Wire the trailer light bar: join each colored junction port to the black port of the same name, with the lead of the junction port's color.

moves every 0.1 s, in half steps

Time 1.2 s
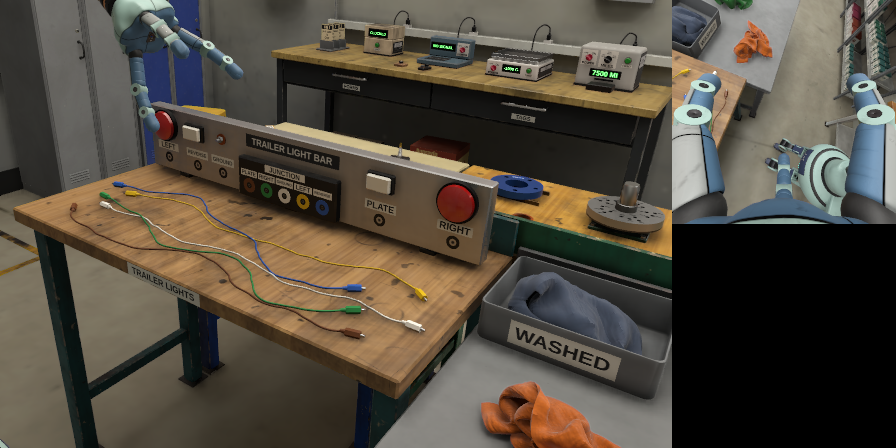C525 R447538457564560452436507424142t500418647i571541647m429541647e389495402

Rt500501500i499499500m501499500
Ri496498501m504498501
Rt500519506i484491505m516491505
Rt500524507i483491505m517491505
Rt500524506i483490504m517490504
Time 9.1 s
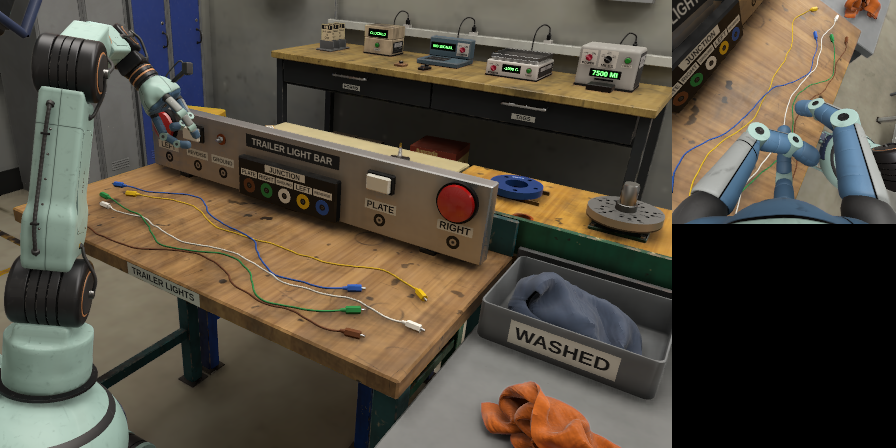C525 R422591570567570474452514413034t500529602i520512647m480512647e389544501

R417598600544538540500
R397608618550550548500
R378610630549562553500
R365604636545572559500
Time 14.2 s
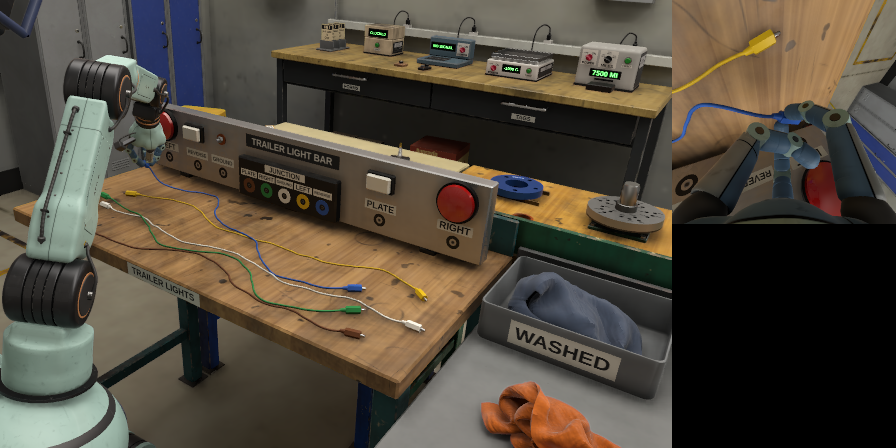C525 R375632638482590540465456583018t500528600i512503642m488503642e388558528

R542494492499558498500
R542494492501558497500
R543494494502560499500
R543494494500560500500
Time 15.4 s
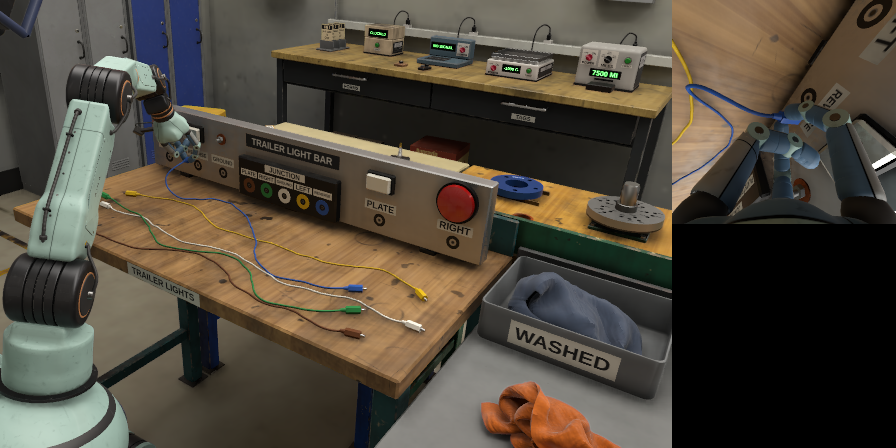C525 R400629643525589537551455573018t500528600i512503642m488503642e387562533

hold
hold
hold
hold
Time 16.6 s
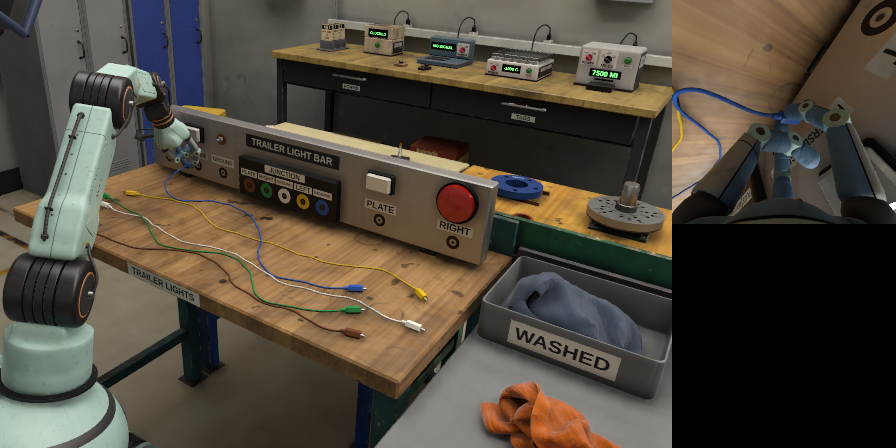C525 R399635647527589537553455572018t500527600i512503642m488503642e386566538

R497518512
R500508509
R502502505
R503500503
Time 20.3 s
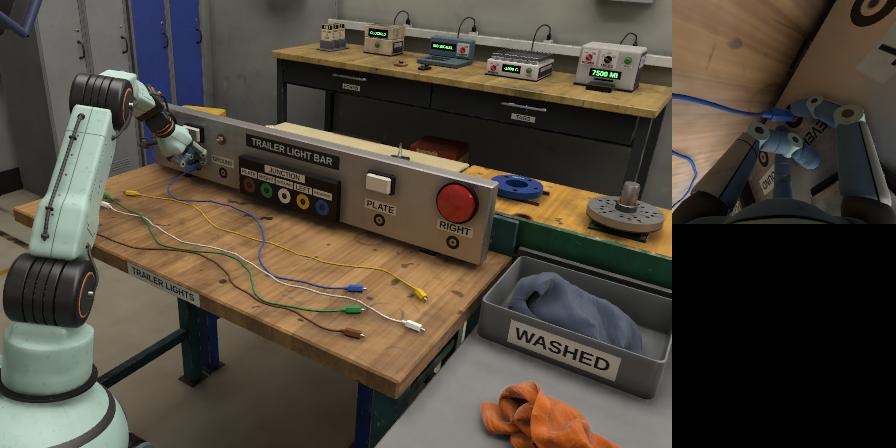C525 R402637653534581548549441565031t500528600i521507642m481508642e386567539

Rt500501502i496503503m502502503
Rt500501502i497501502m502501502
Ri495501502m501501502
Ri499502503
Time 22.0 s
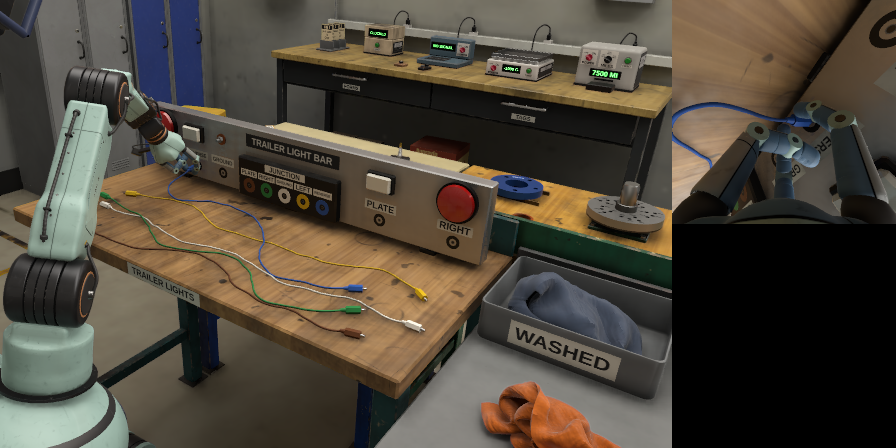C525 R398640647534581549546441566030t500528601i517512647m482510647e385563535

R498502496
R499502498t500500501
hold
hold
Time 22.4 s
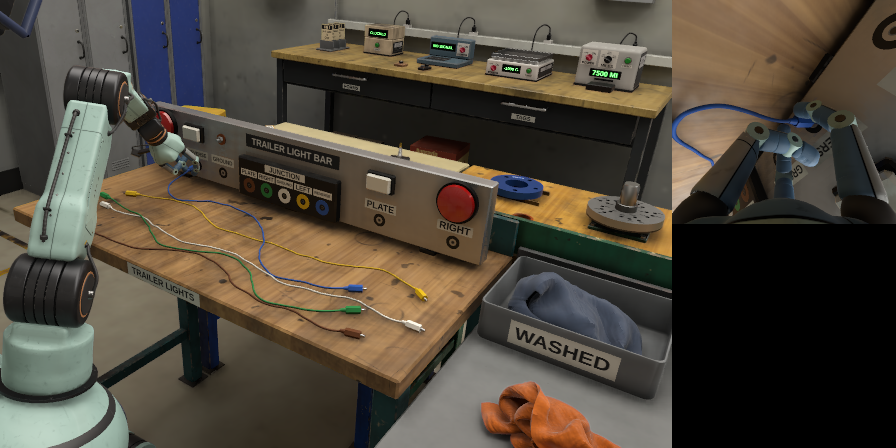C525 R398641647534581549546441566030t500528602i517512647m482510647e385562535

Rt500500499i498499499m502499500
Ri497497499m504498499
hold
Ri497497498m504498498
Rt500500501i497497498m504498498
Ri497498498
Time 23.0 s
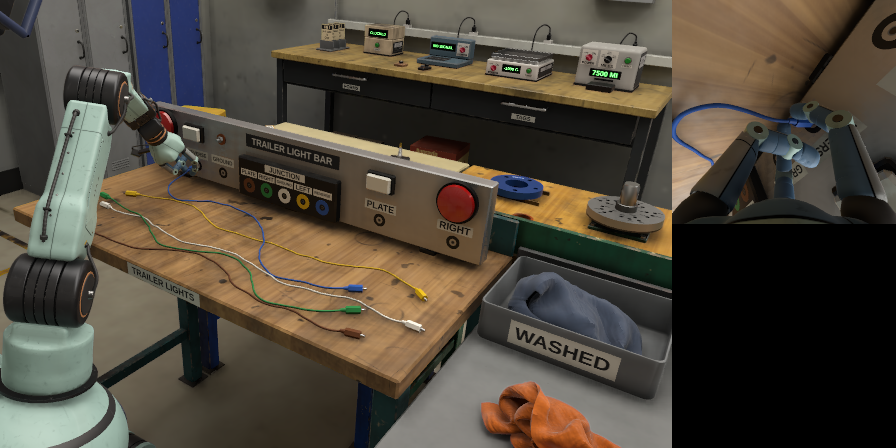C525 R398641647534581549546441566024t500528601i514508645m487508645e385562535

Ri497498498m503498498
Rt500500499i497498498m503498498
Ri497498498m503498498
Ri497498498m503498498
Rt500499501i497498498m503498498
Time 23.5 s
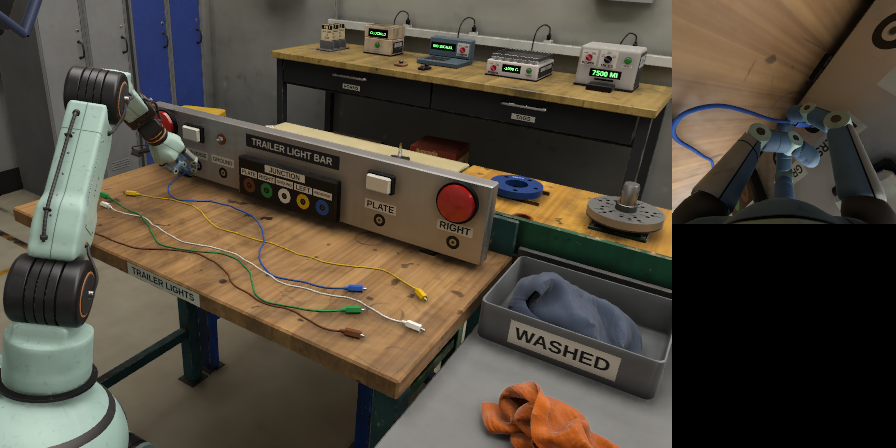C525 R398641647534581549546441566018t500528601i510506643m491505643e385562535

Ri497498498m503498498
R500498500i497498498m503498498
R499494503i497498498m503498498
R501492506t500500499i497498498m503498498
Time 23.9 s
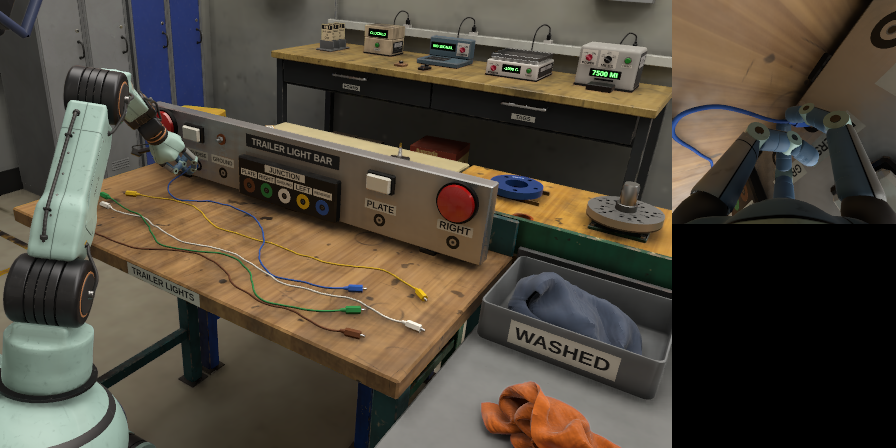C525 R398640647534581549546441566015t500527602i509505642m492504642e385563535

R504494509i497499498m504499498
R510498513i496499498m504499498
R513500514t500500499i495501498m504500498
R515502515i497502500m504501498
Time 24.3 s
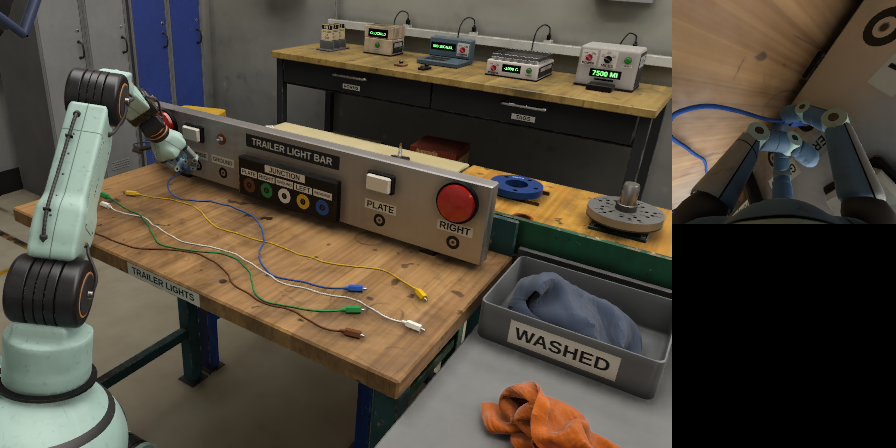C525 R399639649533581548546441566013t500527601i509499639m493499639e385564536

R516500517500500500500m504501499
R520500520t500499500i498506501
R520502522500500500500i499508502m501504501
R520504520i499509503
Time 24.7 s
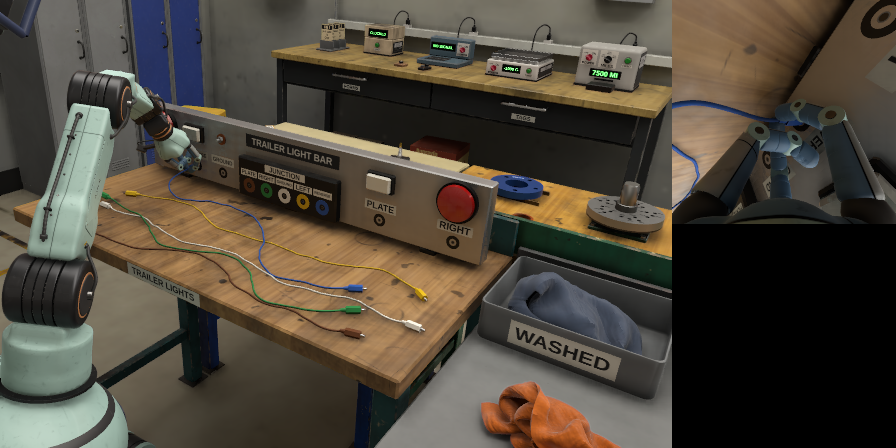C525 R401639651533581548546441567016t500526601i509492636m494493637e386566538

R515504515t500500499i498506502m502506501
R513504514
hold
hold
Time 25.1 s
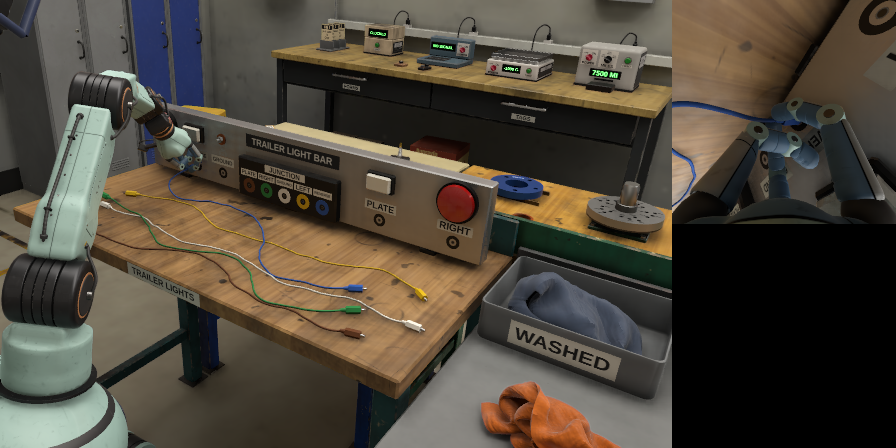C525 R401639652533581548546441567019t500527600i509489634m494490635e386566538

R502506499t500502502
R496506491
R495504493t500501499
R499502498i497504501m503504500
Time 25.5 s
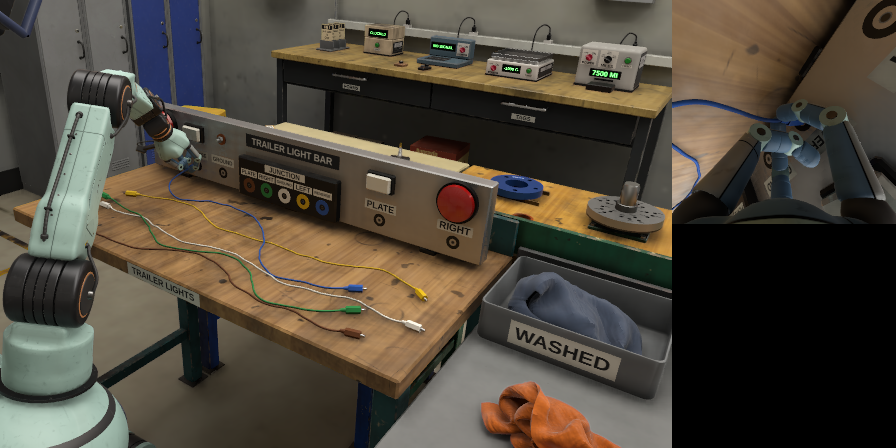C525 R401639650533581548546441566015t500528601i509495637m494496638e386565537

Rm504502499
Ri496503500
Rt500500501i509505504m491505505
Ri507504499m492505501
Rt500500502m493504500
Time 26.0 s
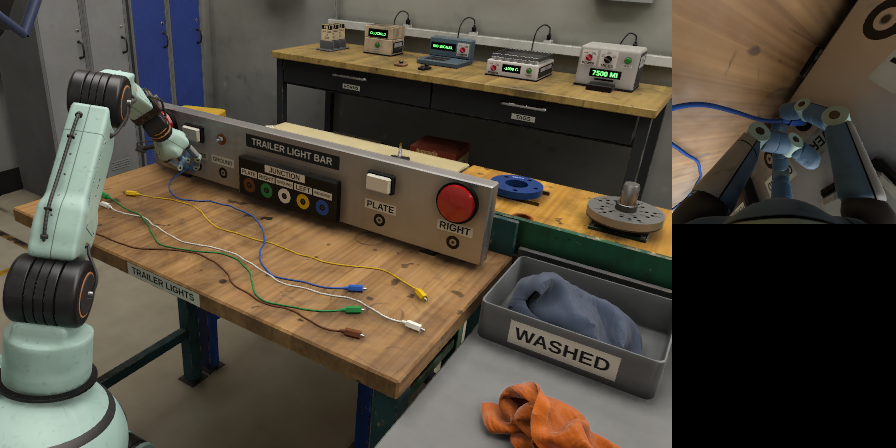C525 R400639650533581548546441566017t500528600i511496639m491498639e386565537

Ri506504499m493504499
Rt500500502i507505500m490505502
Ri509506502m489506503
Rt500500498i507508505m494506505
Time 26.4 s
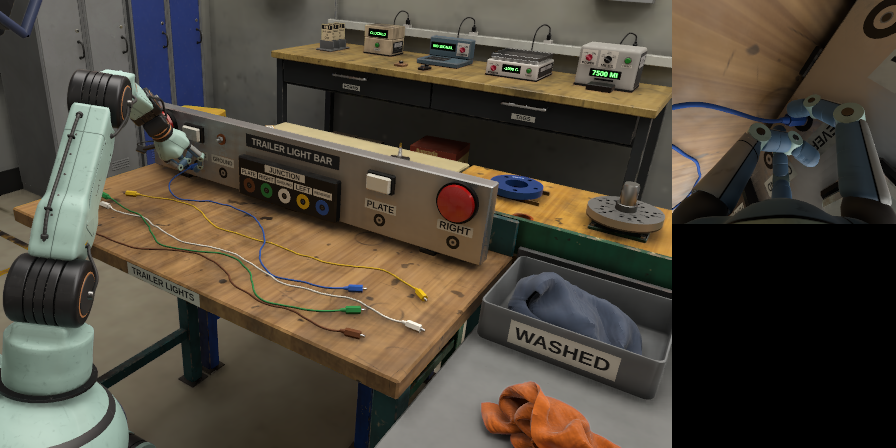C525 R401639650533581548546441566028t500528602i519501637m482504640e386565537

Ri498505504m500505504
Ri494504503m504503503
Ri494502503m502503503
Ri497502503m501502502
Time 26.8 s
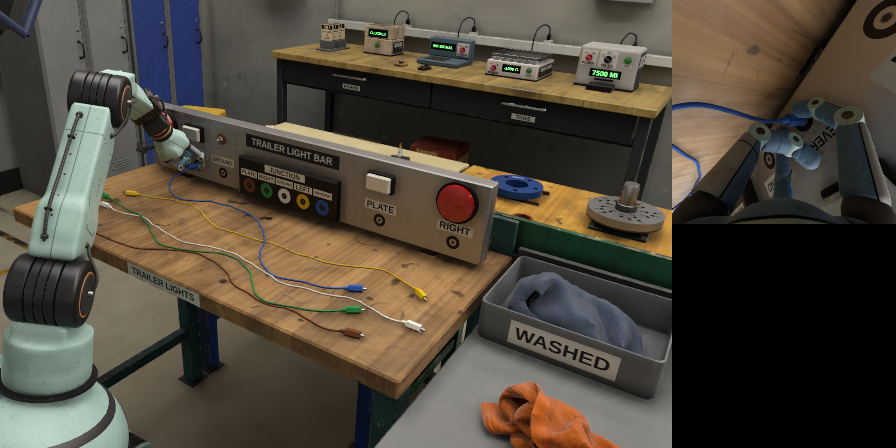C525 R401639650533581548546441566031t500528599i519508642m480510645e386565537

Rt500500501i500502503
Ri502502503
R499498498t500500502
R493486488t500500502
R482472475500496500500
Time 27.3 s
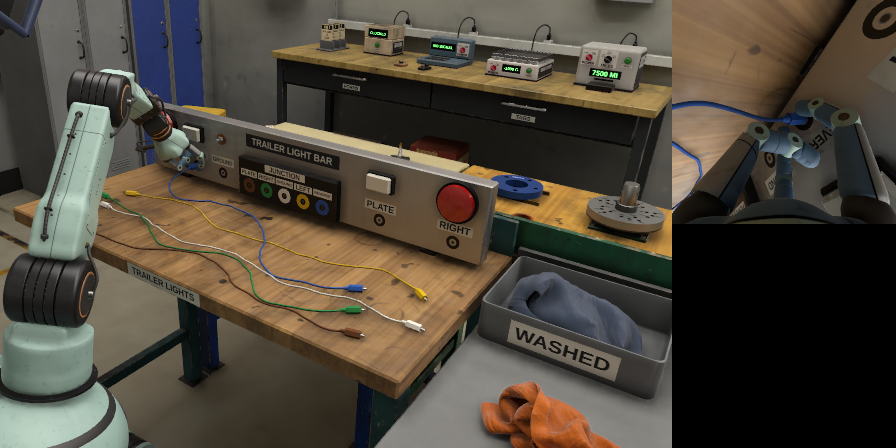C525 R400638649533581548546441566034t500528601i520511646m480511646e386564536

R472464462498486501500
R465466454496472502500
R464478453494458501500
R465492454492448501500
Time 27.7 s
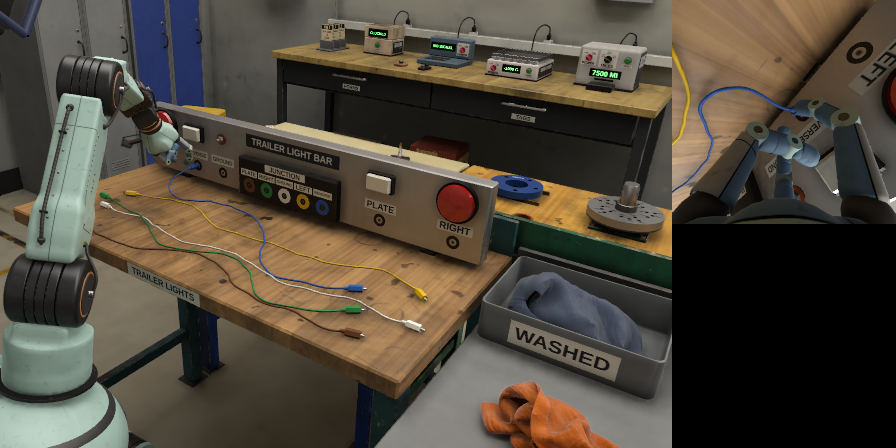C525 R393631640523582552532443576034t500528602i520511647m480511646e386555525

R466500458493442503500
R464500459493442503500
R464498459493442503500
R464500457492442501500
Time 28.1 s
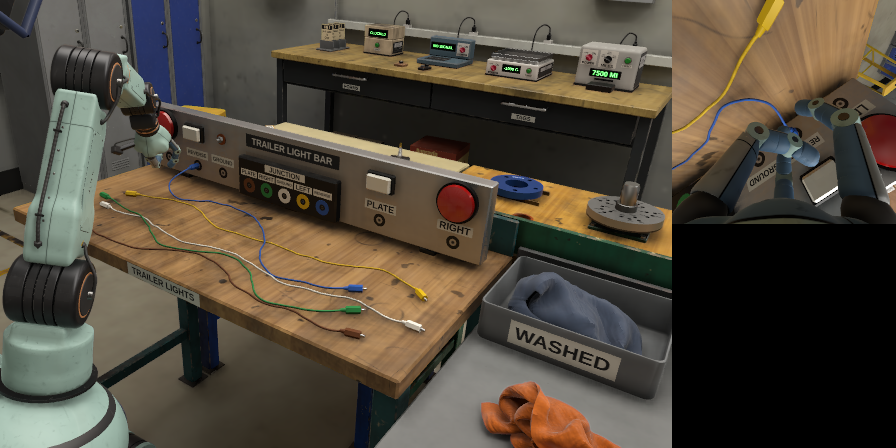C525 R384631631499585552497448585034t500528602i520511647m480511646e389550516

R466500458493442499500
R464500459493440499500
R463500460493442499500
R462500458492442497500
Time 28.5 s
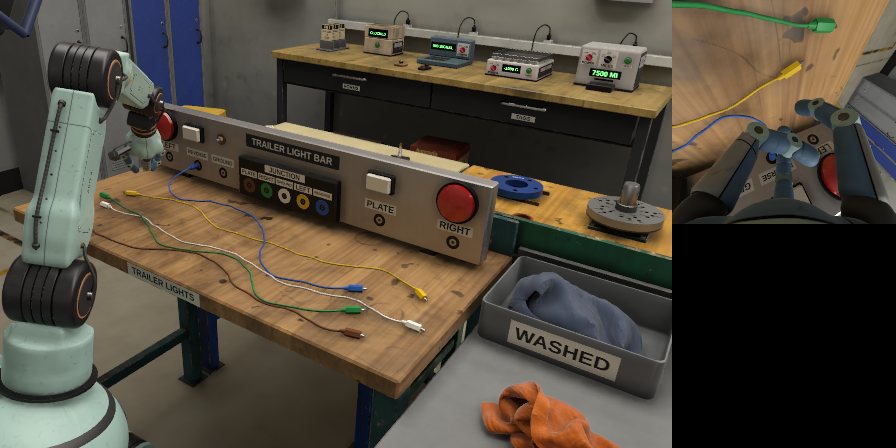C525 R376632621479588543461452578034t500528602i520511647m480511646e390548512

R457504451494442496500
R449510444494444496500
R446516443495456498500
R450522446495468498500
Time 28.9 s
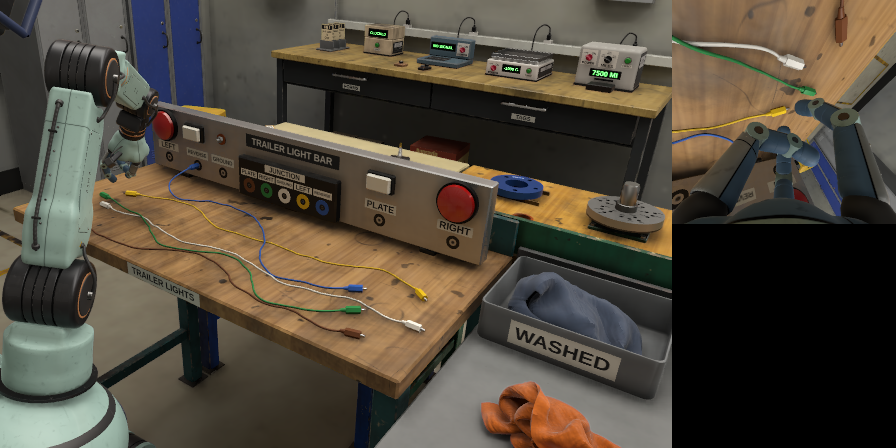C525 R365634609468590529432457559034t500528602i520511647m480511646e390547510

R462518458497480499500
R475512472500488500500
R486508484
hold
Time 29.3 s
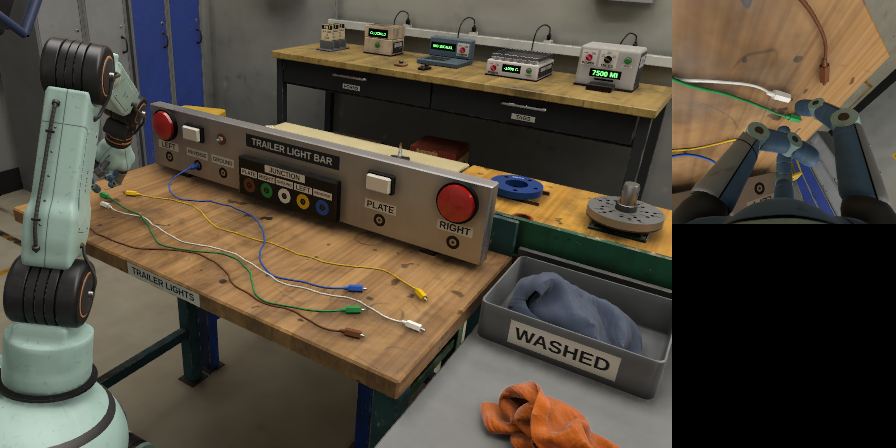C525 R358637602465590525426457552034t500528602i520511647m480511646e389546508

hold
hold
hold
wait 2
R500516500
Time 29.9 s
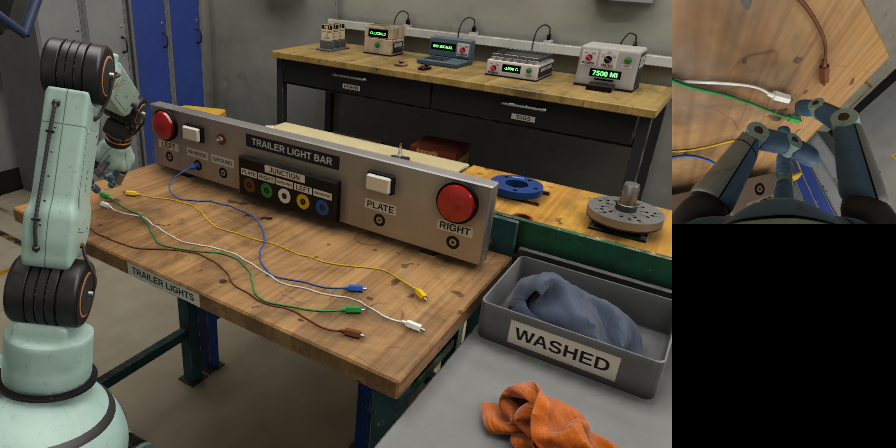C525 R359637602465590525426457552034t500528602i520511647m480511646e389546508

R500532500
R502544499
R502546499
R502536499
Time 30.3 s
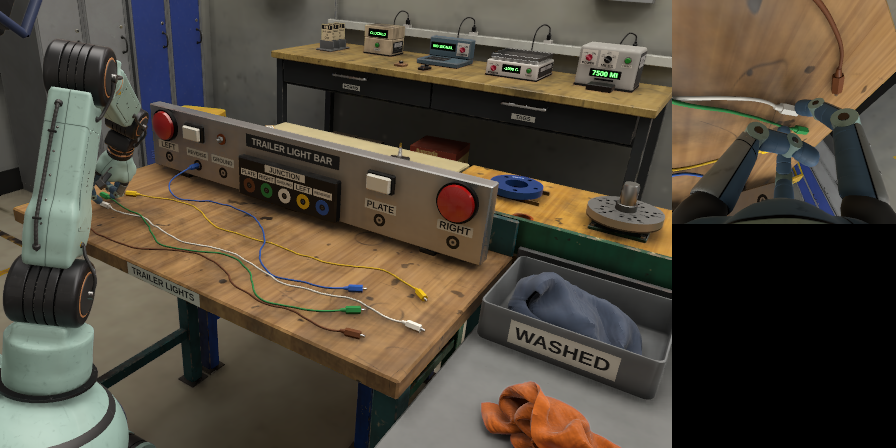C525 R359645602465590525426457552034t500528602i520511647m480511646e389548511

R500522500
R500510500
hold
hold
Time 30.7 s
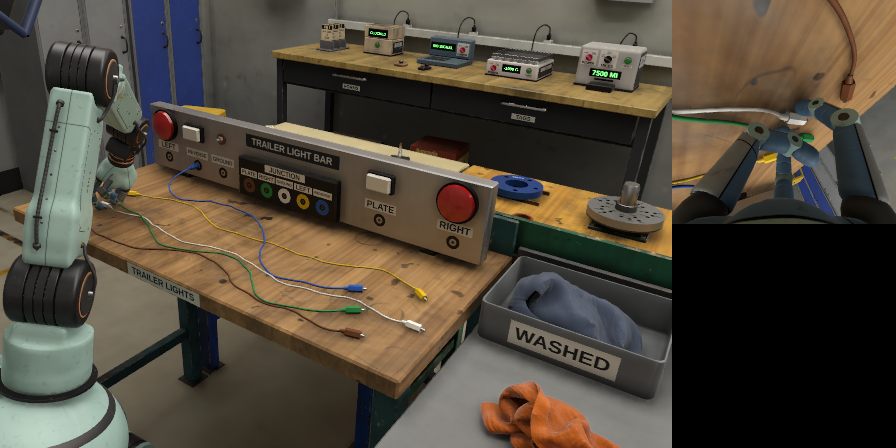C525 R359648602465590525426457552034t500528602i520511647m480511646e389548512

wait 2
Ri492496500m508496501
Ri485492493m514492493
Rm514492493
Ri486492492m514492492
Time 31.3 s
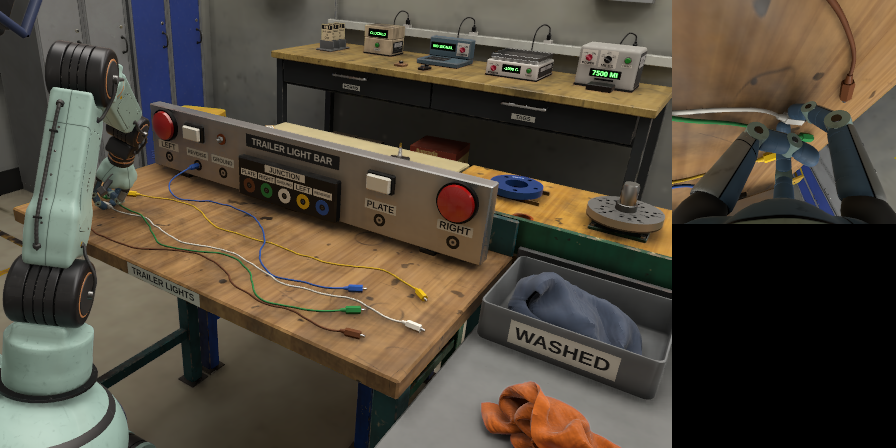C525 R359648602465590525426457552021t500528602i512505644m487505644e389548512

Ri485494491m514494491
Ri484496491m515496491
Ri485498491
Rt500500498i486499492m515499492
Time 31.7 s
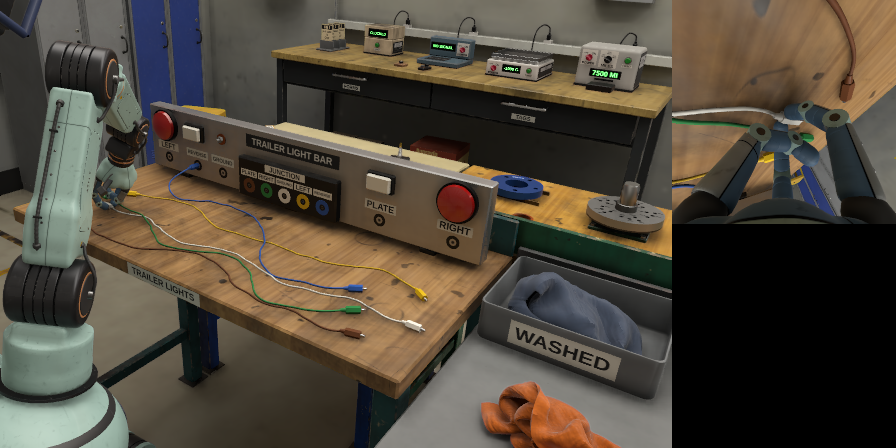C525 R359648602465590525426457552019t500528602i511503642m488503642e389548512

Rt500500497
hold
hold
hold
R500482500
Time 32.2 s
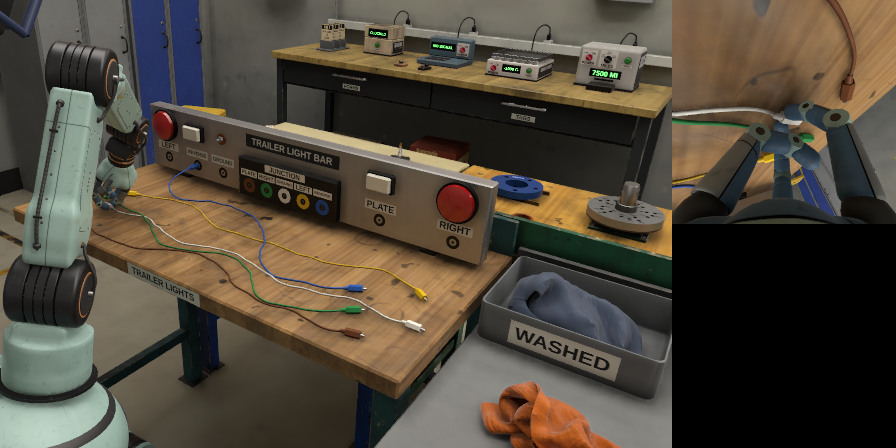C525 R359648602465590525426457552019t500528599i511503642m488503642e389548512

R501462502
R505442507500508500500
R513434514500518500500
R527446527500534500500
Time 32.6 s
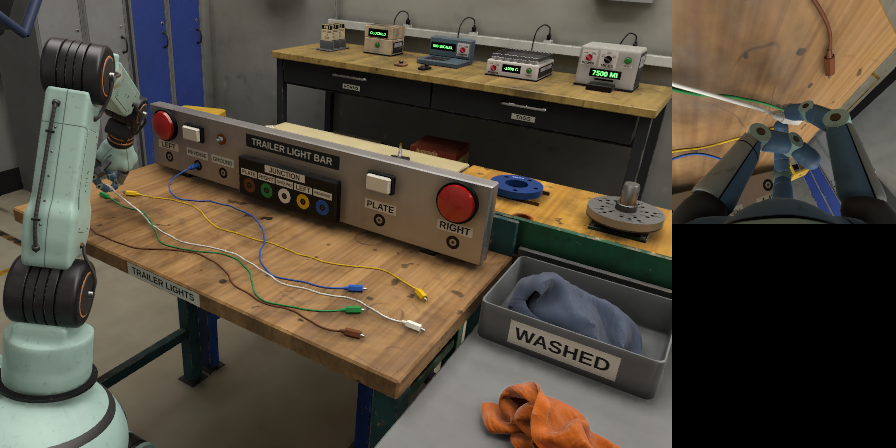C525 R361635604468590528431457559019t500528599i512503642m488503642e389546508

R539472540500550500500
R546488545500558500500
R548492544500558500500
R556492539501558502500
